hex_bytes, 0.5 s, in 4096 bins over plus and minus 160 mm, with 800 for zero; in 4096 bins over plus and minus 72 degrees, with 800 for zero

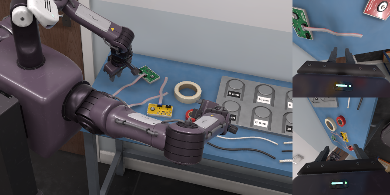R 202 1219 1202, -25 62 75, -32 68 -66, 80. L -98 1337 1532, -14 94 31, -71 12 -69, 25. Base. Camera 1398, 2 69 72, 100 -2 0

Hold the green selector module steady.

7256A2C5387D7583AC45D7565E494783C805519C41800800800
